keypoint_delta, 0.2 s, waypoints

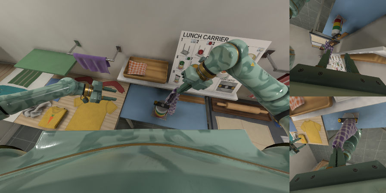R 170 391 247, -40 92 -4, 91 39 -10, 2. L -179 493 281, 81 58 12, -13 -3 99, 45. Base. Camera 909, 0 88 48, 100 0 0

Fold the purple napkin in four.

R485501503499499499490495495 L506513496506488504508488504 B500500500
